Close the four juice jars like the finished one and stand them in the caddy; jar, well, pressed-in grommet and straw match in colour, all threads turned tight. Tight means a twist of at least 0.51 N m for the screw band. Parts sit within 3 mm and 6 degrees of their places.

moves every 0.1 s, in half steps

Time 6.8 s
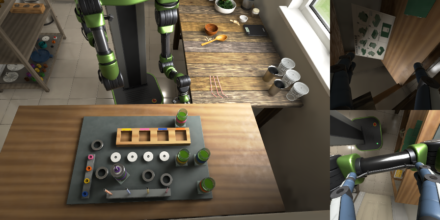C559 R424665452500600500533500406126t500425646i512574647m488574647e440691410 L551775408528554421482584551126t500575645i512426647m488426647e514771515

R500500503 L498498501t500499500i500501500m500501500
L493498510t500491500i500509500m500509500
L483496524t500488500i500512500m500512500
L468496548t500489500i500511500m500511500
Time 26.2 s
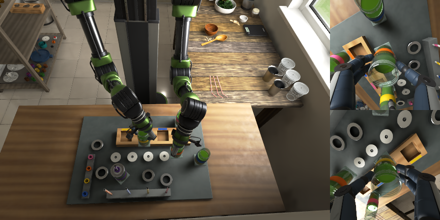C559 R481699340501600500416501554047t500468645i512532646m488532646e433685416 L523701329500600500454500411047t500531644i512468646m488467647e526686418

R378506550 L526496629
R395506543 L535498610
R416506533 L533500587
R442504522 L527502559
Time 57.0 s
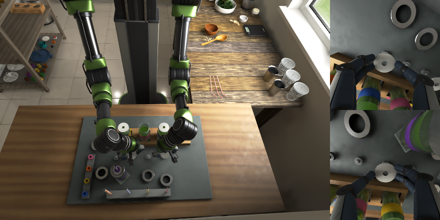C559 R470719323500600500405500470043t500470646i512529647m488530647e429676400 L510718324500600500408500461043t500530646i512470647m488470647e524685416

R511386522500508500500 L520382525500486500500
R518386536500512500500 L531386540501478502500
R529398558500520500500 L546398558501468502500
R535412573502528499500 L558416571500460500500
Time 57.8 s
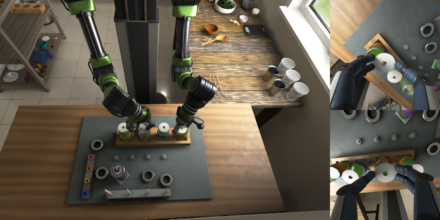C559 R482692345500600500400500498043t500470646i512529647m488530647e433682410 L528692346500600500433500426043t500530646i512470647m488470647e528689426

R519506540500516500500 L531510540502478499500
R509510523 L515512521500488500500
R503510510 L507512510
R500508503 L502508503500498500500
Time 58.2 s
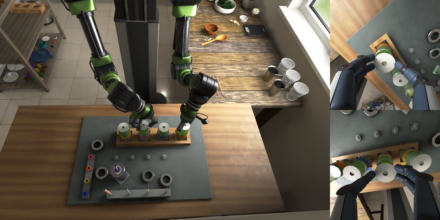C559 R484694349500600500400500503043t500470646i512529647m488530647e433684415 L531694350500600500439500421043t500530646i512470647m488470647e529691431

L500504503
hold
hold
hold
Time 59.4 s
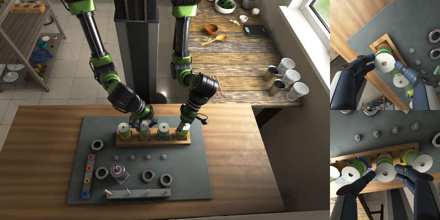C559 R484696349500600500400500503043t500470646i512529647m488530647e433684415 L531695350500600500439500421043t500530646i512470647m488470647e529691432

R500526503 L497524507
R498526501 L498526504
R497520502 L500520503
R498512501t500502499 L498514501i500502500
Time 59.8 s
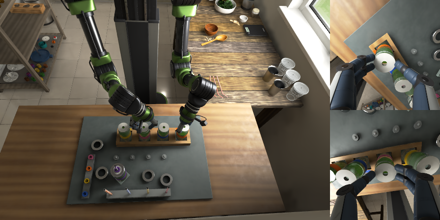C559 R484700349500600500400500503043t500470646i512529647m488530647e432685417 L531700351500600500439500421043t500530646i512470647m488470647e528692435

Rt500501500i500499500m500499500 Lt500499500i500501500m500501500
Rt500499500i500501500m500501500 Lt500501500i500499500m500499500
Rt500498500i500503500m500503500 Lt500503500i500498500m500498500
Rt500497500i500504500m500504500 Lt500504500i500496500m500496500
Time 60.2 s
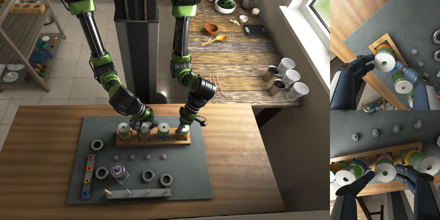C559 R484700349500600500400500503046t500468646i512531647m488531647e432686417 L531700351500600500439500421046t500532646i512469647m488469647e528692435

Rt500495500i500505500m500505500 Lt500505500i500495500m500495500
Rt500494500i500505500m500504500 Lt500505500m500495500
Rt500496500
hold
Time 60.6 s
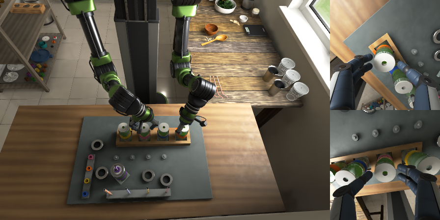C559 R484700349500600500400500503055t500463646i512536647m488535647e432686417 L531700351500600500439500421055t500537646i512465647m488464647e528692435

hold
hold
hold
R496480501500502500500 L498480501499500498500
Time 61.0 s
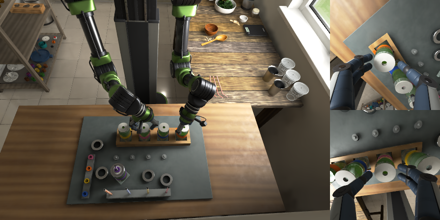C559 R484700349500600500400500503056t500463646i512536647m488535647e432686417 L531700351500600500439500421056t500537646i512464647m488464647e528692436

R492460496500504500500t500504500i500495500m500496500 L499460496496504498500
R474446474500514500500t500512500i500487500m500488500 L505450477482516496500
R451444449500526500500t500512500m500488500 L510454456465528493500t500496500i500505500m500504500
R431450427500538500500t500503499i500497499m500497499 L516466440453538489500t500488500i500513500m500512500
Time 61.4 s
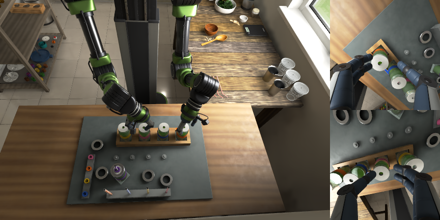C559 R480693345500600500401500511039t500471646i512527647m488527647e432683413 L532693347502600490433494426055t500537646i512465647m488464647e529691432

R420456415500544500500t500504499i500497499m500497499 L517480431447542488500t500488500m500512500
R415464411500548500500i500498500 L518492428445544488500t500488500i500512500m500512500
R413468409500548500500t500505500i500496500m500497500 L519498427445544488500t500494500m500505500
R414474407500548500500t500503500 L519502427442544487500t500498500i500502500
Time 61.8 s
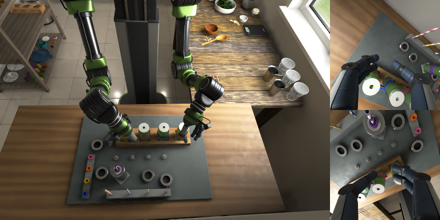C559 R464685327500600501409500542031t500476645i512523647m488524646e428679403 L536691331501589454413478455028t500523646i512479647m488477647e530691434

R413480405498548501500m500498500 L521504426442546487500t500497499i500504499m500503499
R411494406498550501500m500500501 L521508426442546487500t500498500i500501500m500503500
R412506408498550501500t500499500m500499500 L523508425444546486500
R415526411498548501500 L523510425444544486500i500499500
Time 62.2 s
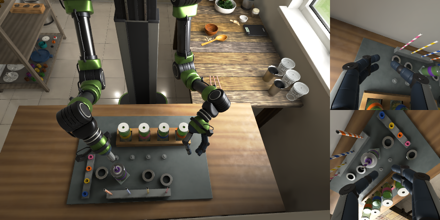C559 R448685309500600501426499567030t500476645i512523647m488524647e423673395 L540692317490568428403476490024t500521646i512480647m488480647e533691434

R418542413497546500500m500499500 L523510425442544487500
R422560418497542500500 L523514425442546487500
R426568420498540501500 L521514423444546486500
R428576423498540501500 L523514425445544488500
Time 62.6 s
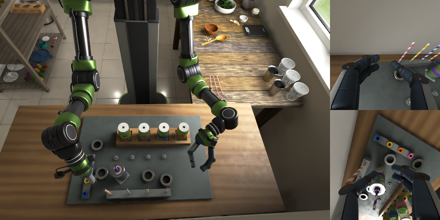C559 R434695294501600501447499585030t500476645i512523647m488523647e418670390 L543694302472542414404486525024t500521646i512480647m488480647e539688425

R432580426498538501500 L521512429447542488500
R438590434498536501500 L518514443459534490500
R445594443498532501500 L512512462471524494500
R461590462498522501500 L504510482485512496500
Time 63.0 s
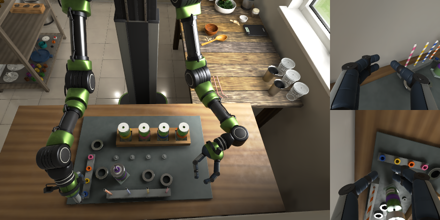C559 R423711281500600502466499594030t500476645i512523647m488523647e415665385 L546697292456522413411499545024t500521646i512480647m488480647e547678411

R475578479497514500500
R489558491
R497540500
R501522502498500501500
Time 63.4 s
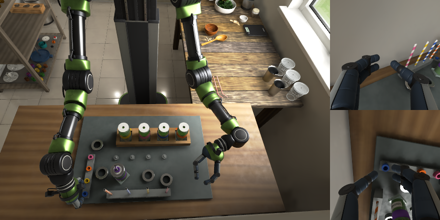C559 R421721279501600501470500595030t500476645i512523647m488523647e414663383 L546697292455521413411500546024t500521646i512480647m488480647e548677410

R501512502 L498498501
R500506503
hold
hold
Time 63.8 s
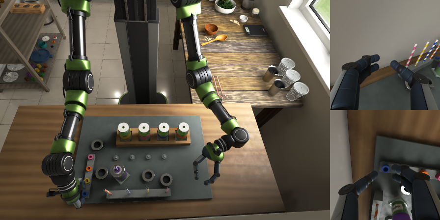C559 R421723279500600501470500595030t500476645i512523647m488523647e414663383 L546697291455521413411500546024t500521646i512480647m488480647e548677409

hold
hold
hold
R502510503
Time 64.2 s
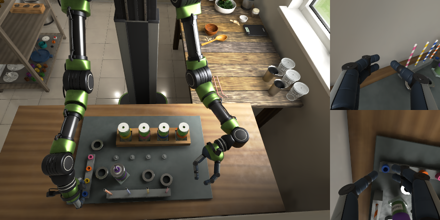C559 R421723279500600500470500595030t500476645i512523647m488523647e414663383 L546697292455521413411500546024t500521646i512480647m488480647e548677409

R505522504
R505530504
R502528503
R500520503
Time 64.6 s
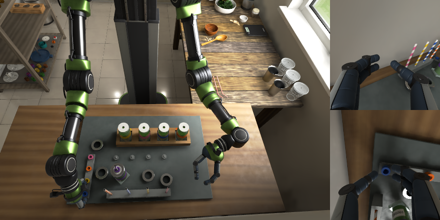C559 R422728279500600501470499595030t500476645i512523647m488523647e414662382 L546697291455521413411500546024t500521646i512480647m488480647e548677409

R500512503
hold
hold
hold
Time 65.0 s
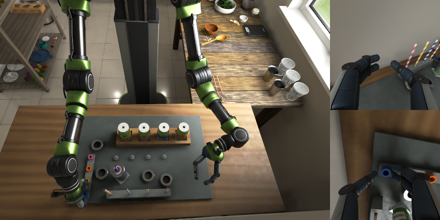C559 R422729279500600501470500595030t500476645i512523647m488523647e415662382 L546697291455521413411500546024t500521646i512480647m488480647e548677409

R497498502t500504500i500495500m500495500
hold
Ri500495500m500495500
Rt500504500i500495500m500495500
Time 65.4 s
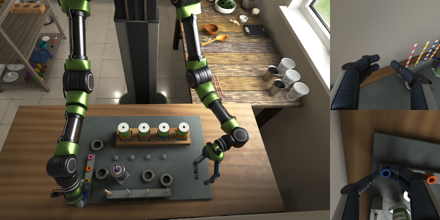C559 R422729279500600501470500595022t500479645i512518647m488518647e414662382 L546697291455521413411500546024t500521646i512480647m488480647e548677409

Rt500504500i500495500m500495500
Rt500504500i500495500m500495500
Rt500504500i500495500m500495500
Rt500500501i500499500m500499500
